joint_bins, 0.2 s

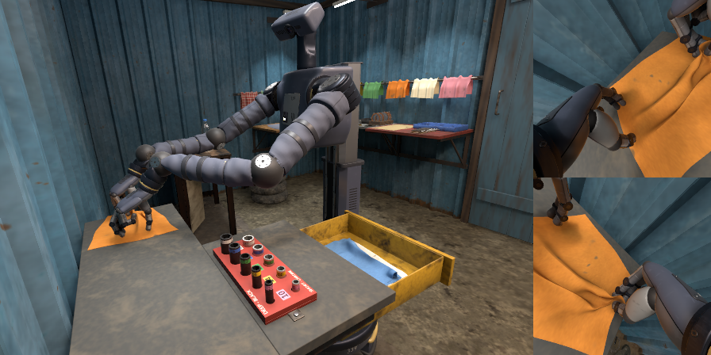R joints 58 11 -48 48 39 -53 9, 738 -104 816, 2 0 -100, 95 31 2, 0, tips 16 29 123, 24 44 123, 5 42 123, -10 42 56, -22 41 51. L joints 55 14 -55 66 25 -65 41, 699 86 828, 2 0 -100, -100 5 -2, 56, tips 15 -11 124, 24 -82 126, 6 -83 126, -10 -40 66, -21 -39 60. Torso joints 684. Base. Camera 600 961 1207, -34 -89 -29, -93 37 -5

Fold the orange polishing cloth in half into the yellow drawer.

128 128 128 129 128 127 128 0 128 128 128 128 128 128 128 128 128 128 128 128 128 128 128 128 128 128 128 128 128 128 150 128 128 128 128 128 128 128 128 128 128 128 128 128 128 128 128 128 128 128
